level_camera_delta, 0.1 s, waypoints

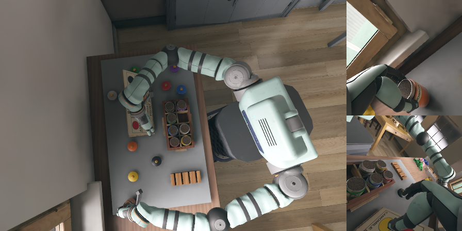R -112 941 93, 0 100 0, 37 0 -93, 60, tips 12 3 105, 18 75 105, 3 75 105. L -214 1033 -284, 0 100 0, 94 0 33, 44, tips 13 -11 105, 18 -67 105, 3 -67 105. Base. Camera 1105, 0 99 14, 100 0 0

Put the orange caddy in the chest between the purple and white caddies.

R500500500500502500501t500500500i500500500m500500500 L503488502500500500485t501484498i499511499m501506499 B500500500
